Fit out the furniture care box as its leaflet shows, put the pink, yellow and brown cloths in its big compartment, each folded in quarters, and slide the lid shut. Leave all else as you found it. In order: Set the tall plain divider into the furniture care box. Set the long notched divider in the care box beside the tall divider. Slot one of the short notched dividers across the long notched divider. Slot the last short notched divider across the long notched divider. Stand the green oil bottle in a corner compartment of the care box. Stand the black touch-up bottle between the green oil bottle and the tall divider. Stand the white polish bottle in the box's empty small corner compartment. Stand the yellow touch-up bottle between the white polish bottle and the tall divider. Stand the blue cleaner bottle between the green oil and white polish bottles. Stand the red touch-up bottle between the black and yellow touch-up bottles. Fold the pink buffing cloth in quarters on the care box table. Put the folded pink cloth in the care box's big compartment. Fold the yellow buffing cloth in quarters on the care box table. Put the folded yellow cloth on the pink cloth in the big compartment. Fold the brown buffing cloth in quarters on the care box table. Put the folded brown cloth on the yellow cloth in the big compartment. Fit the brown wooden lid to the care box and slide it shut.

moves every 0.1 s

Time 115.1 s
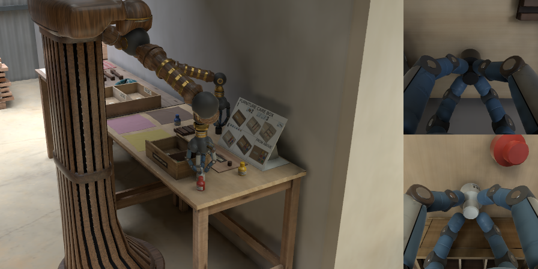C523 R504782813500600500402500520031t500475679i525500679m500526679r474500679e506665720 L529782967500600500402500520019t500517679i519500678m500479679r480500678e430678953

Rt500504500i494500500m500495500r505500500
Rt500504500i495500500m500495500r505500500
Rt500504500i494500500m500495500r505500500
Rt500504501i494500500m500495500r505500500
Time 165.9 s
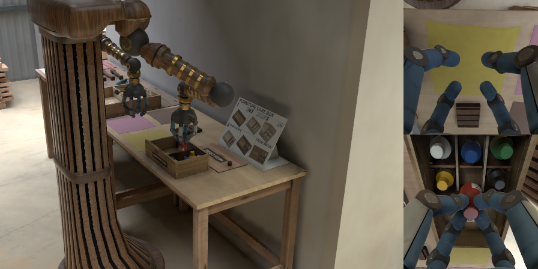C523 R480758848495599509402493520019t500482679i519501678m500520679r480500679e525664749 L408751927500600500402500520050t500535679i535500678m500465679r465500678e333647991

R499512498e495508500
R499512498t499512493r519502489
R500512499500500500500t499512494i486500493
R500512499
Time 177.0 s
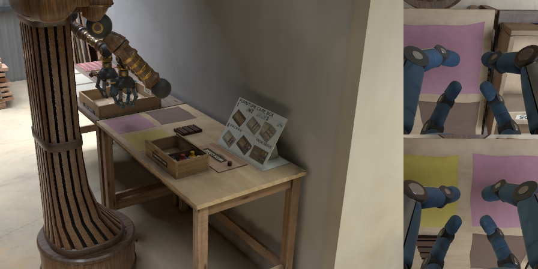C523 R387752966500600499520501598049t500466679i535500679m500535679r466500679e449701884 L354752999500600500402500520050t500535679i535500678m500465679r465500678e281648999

B500505499
hold
hold
hold
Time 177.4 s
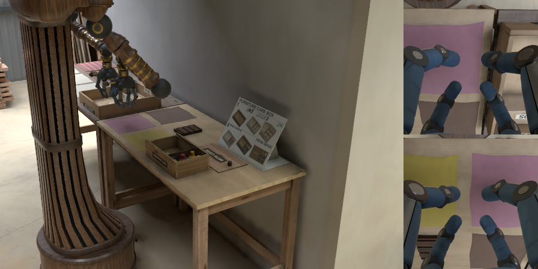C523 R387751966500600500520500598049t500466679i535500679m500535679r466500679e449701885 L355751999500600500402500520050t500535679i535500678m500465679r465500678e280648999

hold
hold
R508506507501500499500t500497500i503500500m500503500r497500500e514486508 L510506505501500499500t500503500i502500500m500497500r497500500
R517512514501500498500e520480511 L521512511501500498500
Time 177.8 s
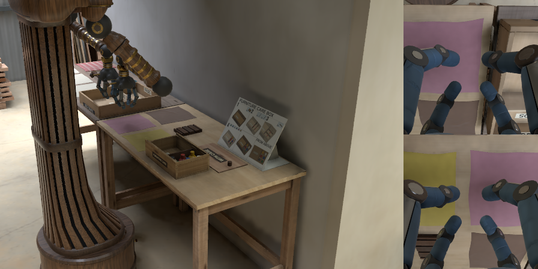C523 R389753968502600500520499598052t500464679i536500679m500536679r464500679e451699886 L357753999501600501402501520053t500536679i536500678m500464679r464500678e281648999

R522514518501500498500i502500500e513486508 L525514513501500498500
R522514518502500499500e505493504 L524514513501500498500
R519514517502500499500 L523514513501500498500
R519514516502500498500 L523514513502500498500
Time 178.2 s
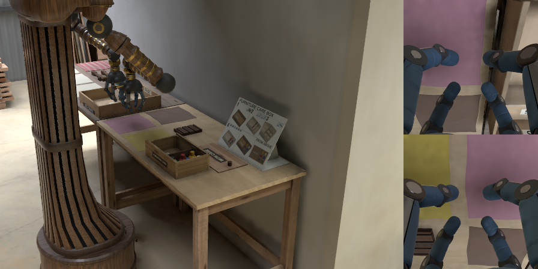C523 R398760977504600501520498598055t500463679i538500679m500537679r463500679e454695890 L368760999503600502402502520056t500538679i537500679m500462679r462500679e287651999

R519514517502499498500 L523514513502500497500
R520514518502500498500 L523514513
R521514518502500498500 L524514514501500498500
R520514517502500498500e503496508 L524514513502500497500
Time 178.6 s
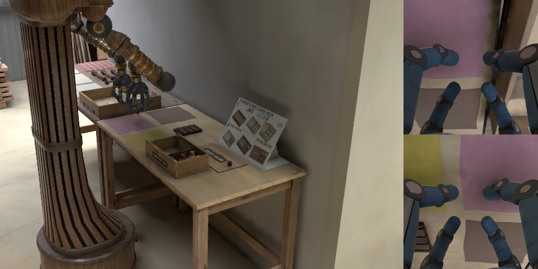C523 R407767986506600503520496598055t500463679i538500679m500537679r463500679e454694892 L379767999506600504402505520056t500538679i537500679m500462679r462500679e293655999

R520514517503500497500 L524514513502500497500
R520514517 L523514513502500497500
R519514517502500498500e493504506 L523514513
R519514517502500498500e493505506 L523514513501500498500
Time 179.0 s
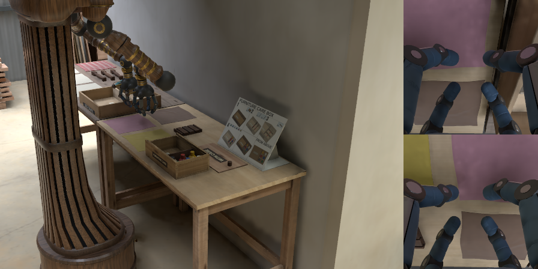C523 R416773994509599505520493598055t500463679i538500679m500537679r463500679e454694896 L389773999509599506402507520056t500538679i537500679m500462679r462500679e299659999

R519514517502500498500 L524514514502500497500
R519514516502500498500 L523514513
R514514511 L516513509501500498500
R509514506 L509513505e511506497
